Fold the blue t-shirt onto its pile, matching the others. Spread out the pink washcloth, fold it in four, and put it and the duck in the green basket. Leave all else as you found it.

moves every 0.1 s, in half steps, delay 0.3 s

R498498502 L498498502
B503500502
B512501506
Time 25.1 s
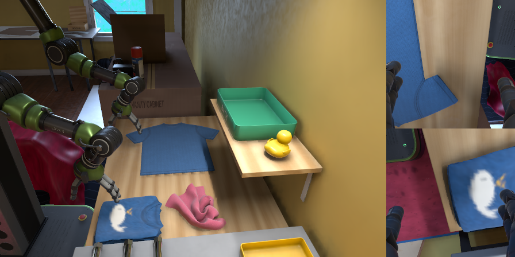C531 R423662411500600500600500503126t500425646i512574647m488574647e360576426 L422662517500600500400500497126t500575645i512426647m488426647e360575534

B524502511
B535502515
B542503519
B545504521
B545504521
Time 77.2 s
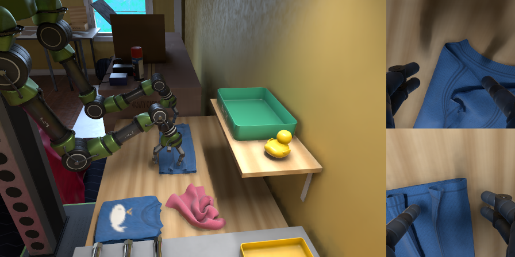C531 R476679482483598497402483495085t500448646i512551647m488550647e393650451 L464677571482598498590517539087t500553646i512449647m488449647e378650553

L498504502
L498504502
R498500500
hold
L498500500
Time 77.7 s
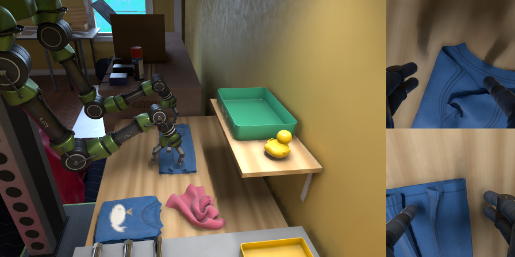C531 R475679482483598497402482493090t500446646i512553647m488552647e392650451 L464679572483598498590517540090t500554646i512447646m488448647e378650554

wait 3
R498502498 L498502498
R498504498 L498504498
R498512500 L498512500
R498518500 L498518500
R498522500 L498522500
R498522500 L498522500
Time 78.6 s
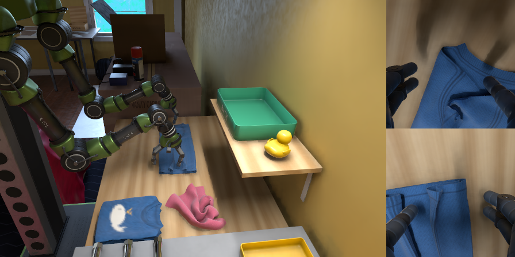C531 R475680482483598497402482494090t500446646i512553647m488553647e392650451 L464680572483598498590517540090t500554646i512447646m488448647e377650553

R498516500 L498516500
R500510500 L498512500
hold
R498504498
hold
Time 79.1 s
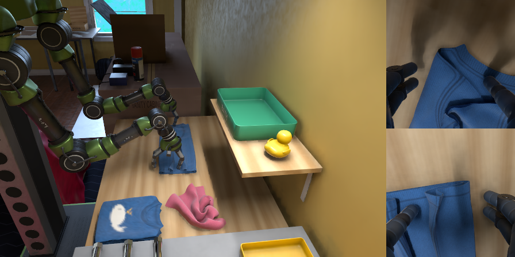C531 R475684482482598497402482494090t500446646i512553647m488553647e391650451 L464685573483598498590517540090t500554646i512447646m488448647e376651553

hold
R500502500t500499499
L494502499
R504502499 L490502499t500500499
R506500499 L486502496
R510500499 L482502495500502502500
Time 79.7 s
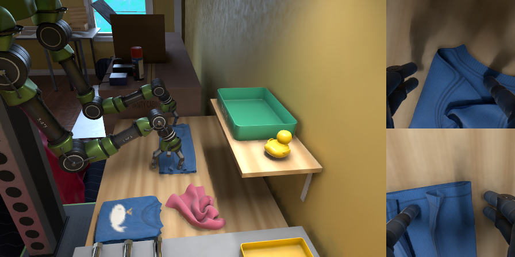C531 R475685482483599497402483493089t500446646i512553647m488553647e390650450 L464685573484599498590516540090t500554646i512447646m488448647e376651553

R512500500 L479502495
R514500498500498500500 L473502494t500498501
R518500499 L469500491500502502500
R522500501t500498501 L463500489
R524500503 L461502488498504502500t500498501
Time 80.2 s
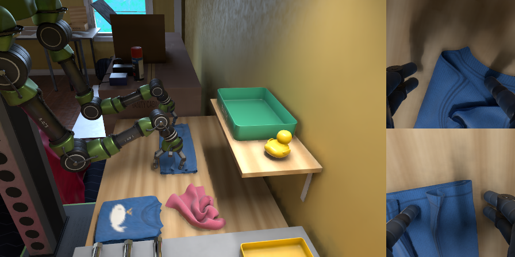C531 R477685482483598497402483494089t500447645i512553647m488553647e392650451 L462685572483599498591516540091t500555645i512447646m488448647e373652553

R524500503 L460502486
R524502503 L460502486
R525502506t500498500 L458502484500502502500t500497500
R525502506502498500500 L458502484500504502500
R525502508 L460502482
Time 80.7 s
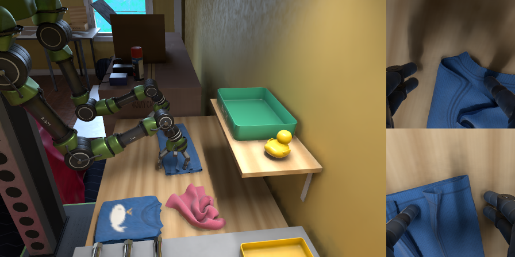C531 R482685482483599497402483493089t500446646i512553647m488553647e396648452 L455685570484599498591516538090t500555645i512447646m488448647e366653552

R523502507 L460502480498504502500
R521502509 L460502480
R521502509 L461502478498504502500t500499501
R523502511t500498499 L463502478
R522502513 L463502476500504502500t500499501
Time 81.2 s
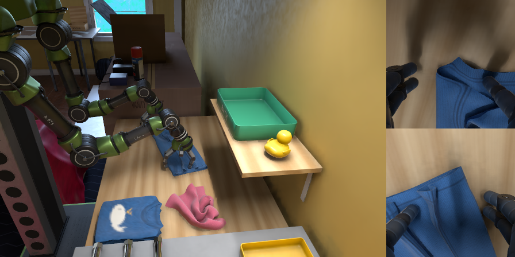C531 R488685484484599498402484492089t500446646i512553647m488553647e401646454 L446685567484599499592515536089t500553645i512447646m488448647e358654550

R522502513500498502500 L463502476
R518500513 L465504477497504504500
R511500510t500498500 L474502484
Lt500498500
hold
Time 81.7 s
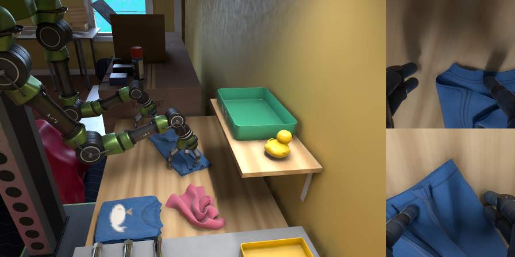C531 R493685486483599497402483491090t500446645i512553647m488553647e406643456 L438685562484599499593515534090t500554646i512447646m488448647e349655549

L496504497500500502500
hold
hold
R500500500 L494502497
R502500502 L493502495t500498500
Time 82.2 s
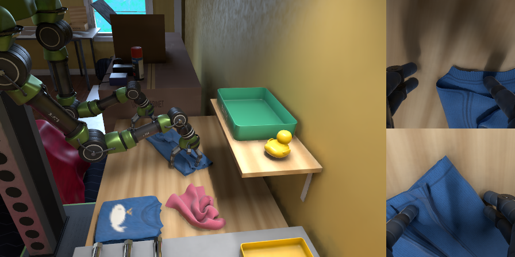C531 R495685488483599497402483491090t500445645i512553647m488553647e408642457 L435685560484599499593516533090t500554646i512447646m488448647e346655549

R506500503t500499501 L489502492
R507500505500498500500 L486502488
R509502507t500500501 L480502483
R510502512502496500500 L475502480
R512502514502496502500t500499500 L469502475
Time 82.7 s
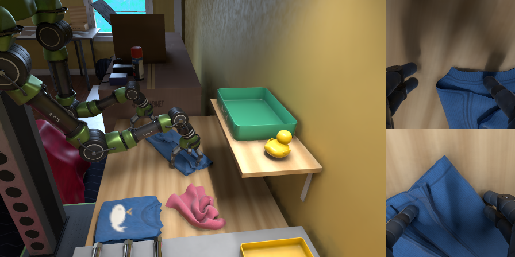C531 R496685488483599497402483491090t500445646i512553647m488553647e408642457 L434685560484599499593516533089t500554645i512447646m488448647e345655549

R516502516502496502500 L468502471
R516502518500496502500 L466502467
R515502520500494500500t500498499 L467502465
R515502522 L467502465
R513502522502494502500 L469502465
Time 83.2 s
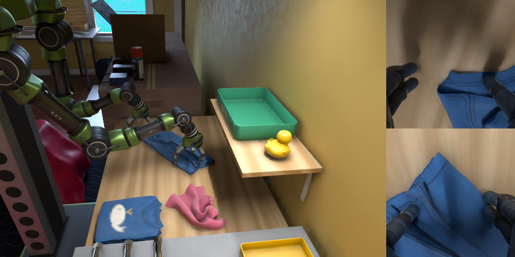C531 R499685491483599498402483488089t500447646i512553647m488553647e411640458 L429685555484599499593516533089t500554645i512447646m488448647e340654549

R513502522 L469502463t500499501
R511500522502496500500t500498500 L471504463
R511502524502496500500 L471504461
R510502526502494500500 L471504461
R508502525 L473504462
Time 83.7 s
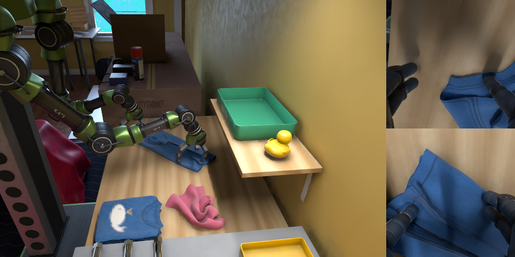C531 R502685496483599497403483484089t500446645i512553647m488553647e415637461 L422685547484599499593516533090t500554645i512447646m488448647e334653550

R508500525500494502500 L473504460
R506502525 L475504460t500497500
R504502527502494502500t500499500 L476504458
R502502527 L478504458t500496500
R502502527502496500500 L478504458
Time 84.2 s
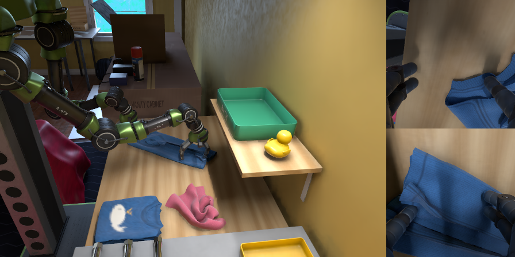C531 R505685501483599497403483481090t500445645i512553647m488553647e418634464 L417685539484599499593515533091t500555646i512447646m488448647e330653554

R502502529500496500500 L480504459
R500502528500494500500 L480504457
R498502528 L482504457
R498502528502494502500 L482504457t500498501
R498502528 L484504455
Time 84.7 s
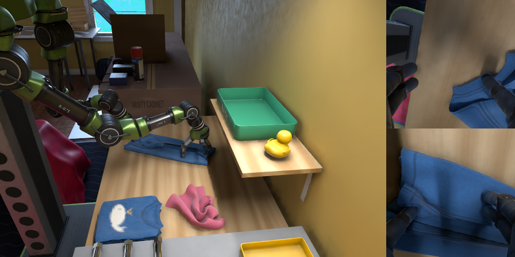C531 R506685507484599497404483478090t500445645i512553647m488553647e421631467 L413685530484599499593515533089t500553645i512447646m488448647e329652557

R496502530502494502500 L486504456t500499501
R494502529 L486504456
R492502529502494500500 L488504456
R490502529 L488504456
R490502527500496502500t500500501 L490504456
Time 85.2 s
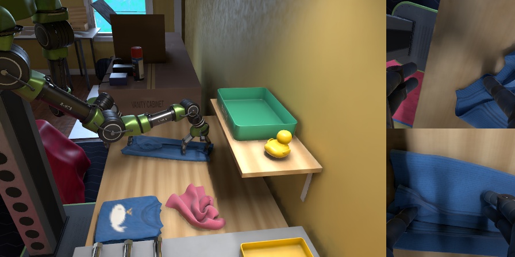C531 R506685514483599497405483474090t500445645i512553647m488553647e422628470 L410685521485599499593515533090t500554646i512447646m488448647e332652560

R490502527500496502500 L492504458t500497500
R491502523500496502500 L493504463
R491502519502496502500 L494504471
R492502513t500499500 L496504475
R493502509t500499499 L496504483
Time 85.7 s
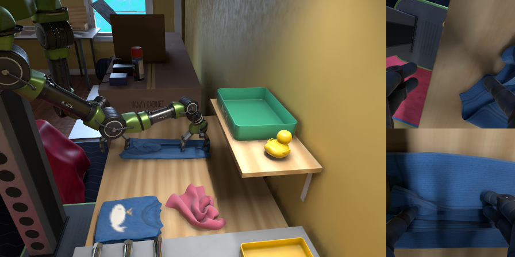C531 R505685520484599497406484471089t500446646i512553647m488553647e422627473 L408685512484599499593515533090t500554646i512447646m488448647e337653559

R493502507500498502500 L496504487
hold
R496502501
hold
Lt500498501
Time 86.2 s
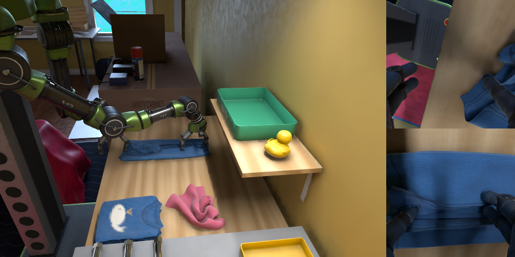C531 R504685523483599498406483469089t500446645i512553647m488553647e422626474 L408685508484599499593515533089t500554645i512447646m488448647e339654558

hold
Lt500497501
R498500500500500500500 L498502498
R498496500t500501500i500498499m500498499 L498500498t500499500i500501500
R496490497500502498500t500505501i500498500m500498500 L498496498498502500500t500495500i500505500m500503500
R497484495501504496500i500498500 L498488500498504498500t500497500i500504501m500502500
R499478492501504494500t500506500i500496500m500496500 L498480502501504496500t500496500m500504500
R502474488501504492500t500513499i500490500m500490500 L499474506501504494500t500492500i500507500m500506500
R505472482501506490500t500503500i500495500m500496500 L501474510501504492500t500497500i500503500m500502500
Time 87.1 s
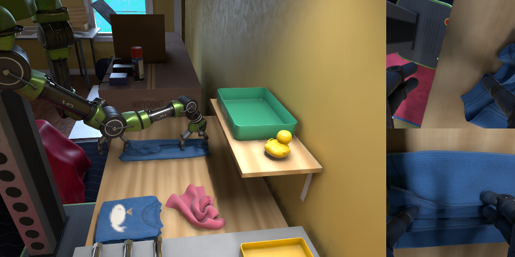C531 R503684523484599498406484469086t500448645i512551647m488551647e422627474 L408685508484599499593515533088t500553646i512448646m488448647e339654558

R506474475499506490500t500504500i500496500m500497500 L504472515501504492500t500496500i500504500m500504500
R509476469499506490500t500498500m500498500 L506474517501504492500t500497500i500502500
R511478465499506490500i500499500m500498500 L507476519501504492500t500489499i500508499m500508499
R511484465i500499500 L505480519501504494500t500499500i500502500m500502500
R509488469501502496500 L506484517501502496500m500501500
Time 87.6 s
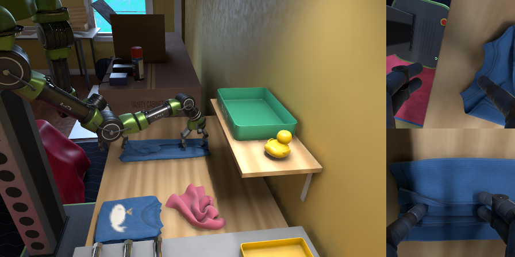C531 R504679520490599499404490473071t500457646i512544647m488545647e419630472 L408680510489599499595511530075t500546646i512455647m488453647e338654559

R505492477 L504488513
R504494484
L499496504
hold
hold
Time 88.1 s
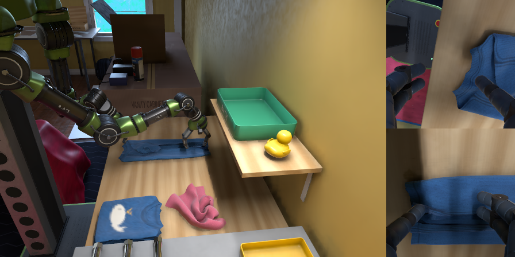C531 R507676513495600499403495475070t500456645i512544647m488543647e418633468 L410676514493600500596507528069t500543646i512458647m488457647e336653560

hold
L502500500
Rt500501500 L505498505t500499500i500501500m500501500
Ri500499500m500499500 L513496510500502498500i500500499
R500500498i500499500m500500499 L518494517
R502500498502502498500t500504500i500497500m500497500 L527494522498502498500t500496500i500503500m500503500
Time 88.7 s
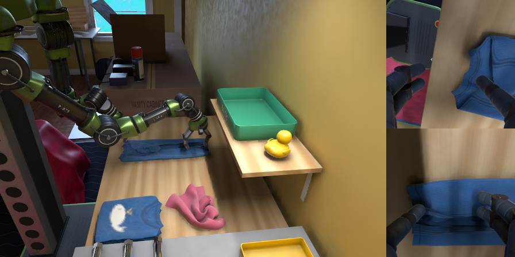C531 R507676512495600499403495475070t500456645i512544647m488543647e418633468 L410675515493600500596507528070t500544646i512458647m488457647e336653560

R504498499t500502500 L535492525t500500499i500500501m500500499
R504498501t500505500i500496500m500496500 L546492531498502498500t500496499i500504500m500503499
R506498501t500501500m500498500 L556490532t500499500i500502500m500502500
R506500501502500498500t500505500i500497500m500497500 L565490538500504498500t500495500i500504499m500504500
R508500501t500501500 L575488537498504498500t500498500i500502500
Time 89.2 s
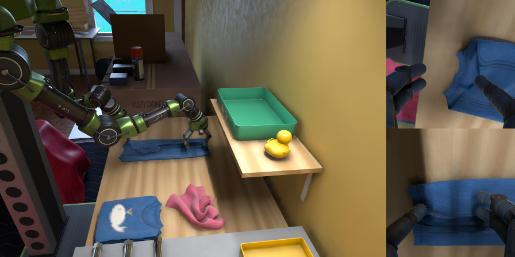C531 R508676512495600500403495476066t500459645i512542647m488541647e418633468 L415674519494600499596506527066t500542646i512459647m488459647e337654557

R508500499t500504500i500497500m500497500 L585490539499504496500t500495500i500504500m500503500
R508500499502500498500t500501500i500497500m500497500 L594490536499504496500t500498500i500502500
R508500499t500505500i500497500m500497500 L598492534499504496500t500495500i500504500m500504500
R508500501502500498500t500502500i500497500m500497500 L598492532499504496500t500499500i500502500m500503500
R508500501502500498500t500505499i500496499m500496499 L599492528499504496500t500495500i500504500m500503500
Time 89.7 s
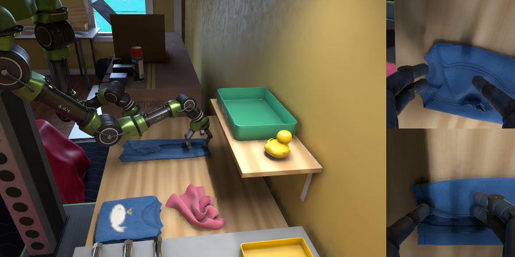C531 R510676512496600501403496476059t500462645i512538647m488538647e419632468 L431672527495600498597506524058t500538645i512463646m488463646e345655551

R508502501502500498500t500501500i500497500m500497500 L599494526499504496500t500499500i500502500m500503500
R506502499502500498500t500505500i500497500m500497500 L602494523499504496500t500495500i500503500m500503500
R506504499502500498500t500501500i500497500m500497500 L602496521499504496500t500499500m500503500
R506504499502500498500t500505499i500496499m500496499 L602496519499504496500t500495500i500504500m500503500
R508504501504500499500t500501500i500497500m500497500 L603498517499504496500t500499500i500503500m500503500
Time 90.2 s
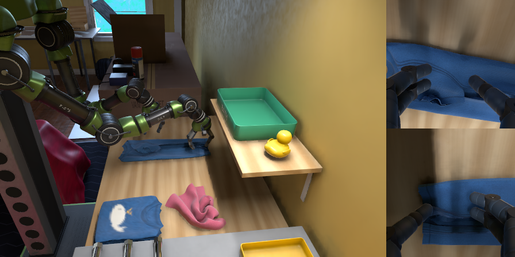C531 R512677513497600502403498476049t500467645i512533646m488533646e420631468 L454671534496600497598504521050t500533645i512467646m488466646e363654546

R506504501t500504500i500497500m500497500 L603500513499504496500t500495499i500503499m500503499
R506504499502500498500t500500501 L604502511499504496500t500499500i500502500m500503500
R506506499502500498500t500504500i500497500m500497500 L602504509499504496500t500497500i500502500
R504506499502500498500t500499500i500499500m500499500 L602506509499504496500t500501501i500501501
R502506498502500498500 L598508504499504496500
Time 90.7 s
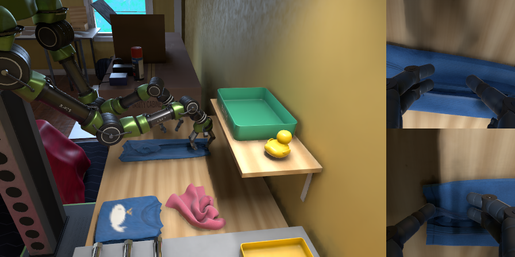C531 R514678513498600505403499476042t500471645i512529646m488529646e421630468 L477671538498600495598503517042t500529645i512471646m488470646e382649545

R502506500502500498500 L593510501499504494500
R500506500 L583514498t500501500
R500506500 L571518496
R498506500 L557524494
R498504500 L546528492
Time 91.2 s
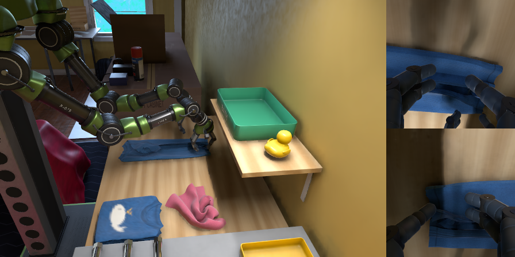C531 R516680513499600506403500476039t500471645i512527646m488527646e421630467 L500673539500600494599501514039t500529646i512472647m488472646e400640546

R498502500 L529528494
R498502498 L515526494
L505520497
L500514498
R498498500
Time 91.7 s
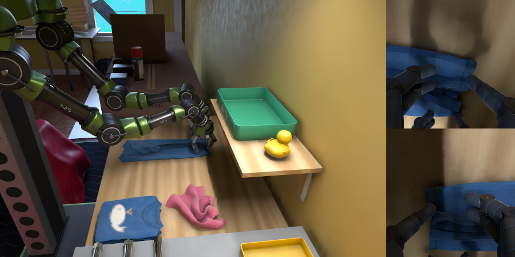C531 R516681513499600507403500476040t500471645i512527646m488527646e421630467 L514678538501600494599500514040t500529646i512472647m488472646e410633545

L498502500
hold
hold
R498500500 L498500500
R498502500 L498502500500500502500
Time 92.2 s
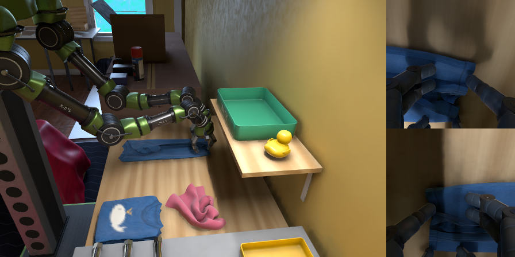C531 R516682513499600507403500476040t500471645i512527646m488527646e421630467 L515681538501600494599500514040t500529646i512472647m488472646e410632545

R498506500 L498506500
R498510498498500502500 L498510502499500504500
R498516498 L498516502501498504500
R498520498497500504500 L498518502501498506500
R498518498 L498518502
R498514498498500502500 L498514502501500504500
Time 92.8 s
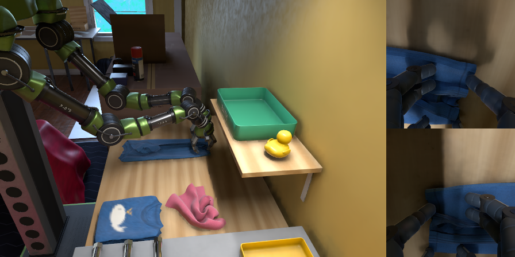C531 R516683513499600506403500476040t500471645i512527646m488527646e421630467 L514683538500600494599501514040t500529646i512472647m488472646e411632545

R498510498 L496512501
R498508498500500502500
R498508498i500501501 L496508501500498502500
R496508497500500502500t500500501
hold
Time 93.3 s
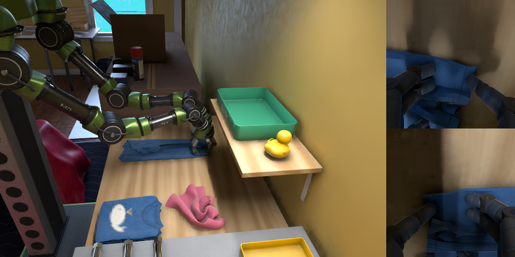C531 R516686513497600505403498476039t500471645i512527646m488527646e422629468 L515686539497600495599504515039t500529645i512472647m488472646e412630545

Ri500501501
R496508497 Li500499499
Ri500500501 L496508501i500501499
R494508497t500505499i500496499m500497500 L494510501t500495499i500504499m500504499
R492510497t500510497i500492498m500493499 Lt500489497i500509498m500508498
R490510497t500518494i500486496m500487497 L492510501t500480494i500516496m500515496
R490508497t500523491i500482494m500482494 L490508499t500473489i500522493m500521493
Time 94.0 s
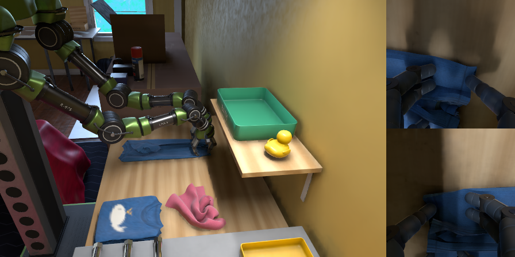C531 R516686513497600505403498476039t500472645i512528647m488527646e423629468 L515686539497600495599504515039t500529645i512472646m488472646e413630545

R490506497t500518493i500484495m500484495 L490506499t500479491i500519494m500518494
R490504499t500510498i500490498m500490498 L490502499t500490496i500512497m500511497
R490502499t500502501i500495500m500496500 L492500499t500498501i500506500m500505500
Rt500500502i500498501m500498501 L492500499t500501502i500502501m500501501
R490504497t500499502 L492500499t500501502i500501501m500500501
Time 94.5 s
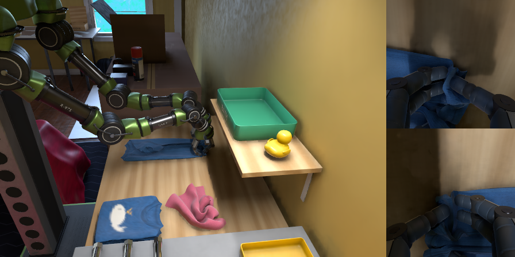C531 R515687512496600505403497476004t500492638i512513642m488513642e422630468 L514687539496600495599505515001t500507638i512489642m488489642e412631545

Rt500499502i500499501m500499501 L492502499t500501502i500500501m500500501
R490504497i500500501 L492502499t500501502m500500501
R490504497t500502500i500498500m500498500 L490502499t500499501i500501501m500501501
R490506497t500506498i500495499m500495498 L490504499t500494498i500504499m500505499
R490506499t500508497i500494498m500493498 L490504497t500492497i500506498m500507498
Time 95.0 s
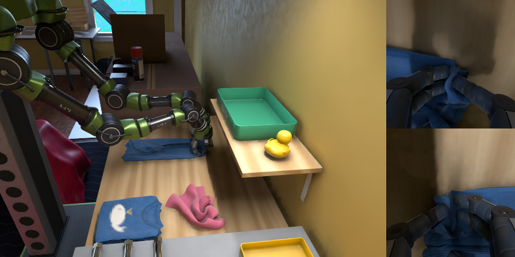C531 R514687512496600505403498476005t500489642i512511644m488513644e421631467 L512687539496600495599505515004t500510641i512490643m488489644e411632545

R490506499t500512495i500491497m500490496 L490504497t500490496i500508497m500508497
R490506497t500515493i500488495m500488495 Lt500488494i500510496m500509496
R490506497t500520489i500484493m500484493 L492504499t500483491i500514494m500513494
R490506497t500522488i500483492m500482492 L490504499t500480489i500516493m500515493
R488506496t500523487i500482492m500482491 L490504499t500479488i500517492m500517492
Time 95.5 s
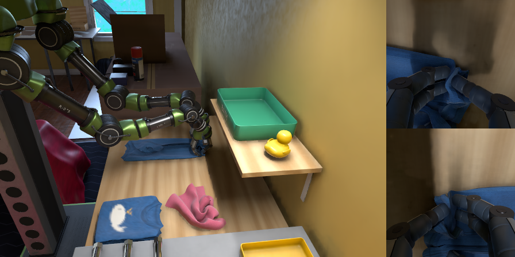C531 R513687512497600505403498476003t500490642i512510644m488511644e420631467 L511687538496600495599505515001t500509642i512491644m488491644e409633545

Rm500481491 L490504499t500478488i500518492
R490506497 Lt500478487
R490506497 L492504499
Ri500481491 L492504497i500518491m500517492
hold
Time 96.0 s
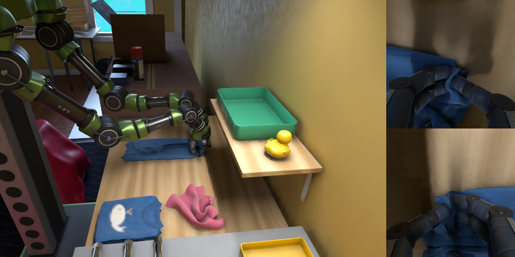C531 R512687511497600505403498476001t500491642i512509644m488510644e419633466 L510687538496600495599505515000t500508641i512492644m488492643e408634545

hold
hold
R494502499 L494500499
R492498499500500500500 L492496499
R490490499500500498500 L490490501500500498500
R486482496 L488480500
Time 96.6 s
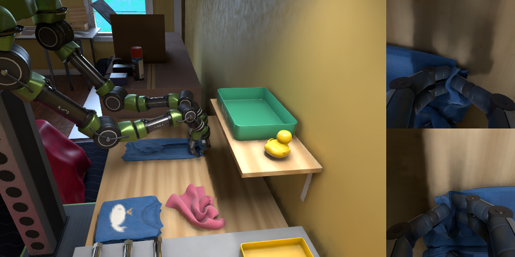C531 R511687511496600505403498476001t500491642i512509644m488510644e418633466 L509687538496600495599505515000t500508641i512492644m488493644e408634545

R482470495501500496500 L484468502501500494500
R480460495501500494500 L480458501501502494500
R474452496501502492500 L473452502501502492500
R470448496501502492500t500522487 L469448504501500492500
R464446495501502492500 L463446503501500490500
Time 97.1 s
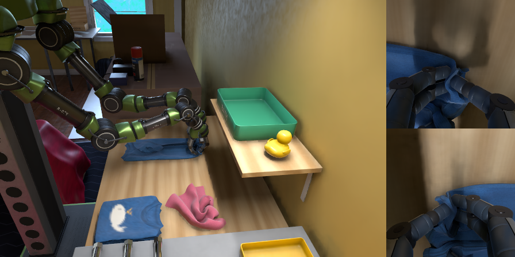C531 R509683511498600505403499476000t500492642i512509644m488510644e416635465 L507683538498600495599503515000t500507641i512492644m488493644e405636545

R460446494501500492500 L459446502501500492500
R456448494501500492500 L456448500501500492500
R454450493501502492500 L454450499501500492500
R452452493501502492500 L451452501501500492500
R451456493501502492500 L449456501503500492500
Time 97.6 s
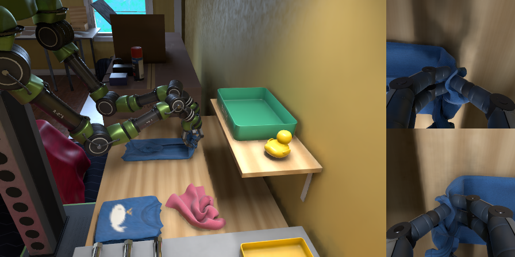C531 R502672510505600506403506477000t500492642i512509644m488510644e409640463 L500672539505600496599496515000t500507641i512492644m488493644e398641545

R447458492501500492500 L445458500503500492500i500519491
R445462492501502492500 L444462498501500490500
R443464490501502492500 L442464498501500492500
R441468491501502492500 L440468493501500492500
R441472491501500492500 L439472491501500492500
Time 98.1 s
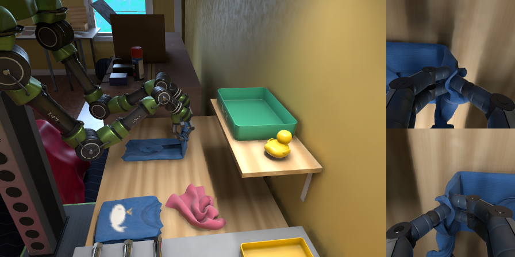C531 R491662508512599507403513478000t500492642i512509644m488509644e401645461 L489662539512599497598489515000t500507641i512492644m488493644e389646545

R439476491499500492500 L439476491501500492500
R439480491501502492500 L439480491501500490500
R437484489501502492500 L437484491501500492500
R437490491501502490500 L437490491501500492500
R437494491501500490500 L437494491501500492500
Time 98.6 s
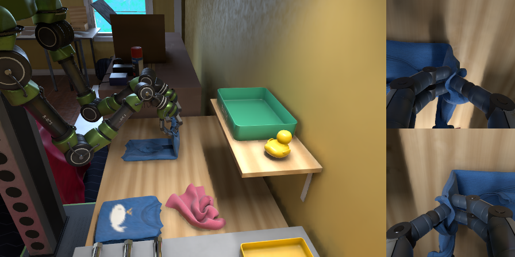C531 R479655507519598508404520479000t500492642i512509644m488509644e391649458 L476655538519598498597481515000t500507641i512493644m488493644e378650545

R437500491501500492500 L437500491501500490500
R439502491501502492500 L437502491501500490500
R439508491501502492500 L439508491501500492500
R439512491501502492500 L441510491501500492500
R441516489501500492500 L441516491501500492500
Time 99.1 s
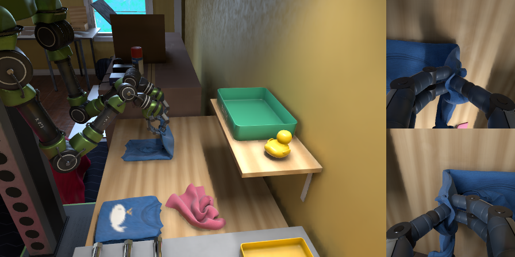C531 R465654505525596509406527481000t500492642i512509644m488509644e380653452 L462653536526596499596474514000t500507641i512493644m488493644e363654546

R443520492501500492500 L443520492501500490500
R445524492501502492500 L445524492501500490500
R449528493501502492500 L447528492501502492500
R451532491501502490500 L449532493501502492500
R452536493503500490500 L452536493501500492500
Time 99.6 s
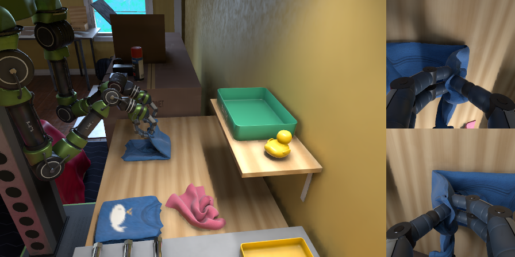C531 R452657503532594509407533482000t500492642i512509644m488509644e367655443 L450657534533594500593467514000t500507641i512493644m488493644e345655550

R454538493503500490500 L454538493501500490500m500517492
R458540494503500492500 L458540494501500490500
R462542495501502492500 L460544494501500490500t500478488
R466544495501502492500 L464544495501500490500t500478487m500517491
R470544496501500492500 L470544496501500492500
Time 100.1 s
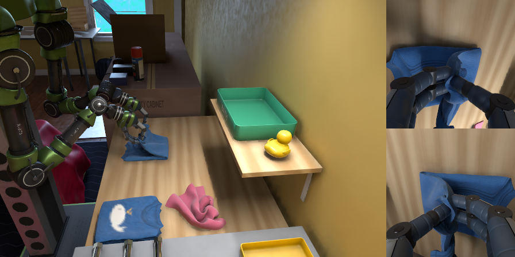C531 R442665501539592511410540484000t500492642i512508644m488509644e357654430 L439664533539592501591461513000t500507641i512493644m488493644e327652557

R474540496501500492500m500482491 L476540497501500492500
R480534495 L482532497501500494500
R486526496503500496500 L486526498501500494500
R492518499503500496500 L490518499
R494512499 L494514499
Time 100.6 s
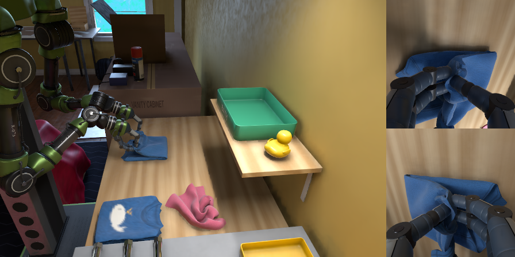C531 R435674500544589511412545485000t500492642i512508644m488509644e353652420 L432674532545589502588455513000t500507641i512493644m488493644e316647565

hold
R498502500
hold
hold
hold
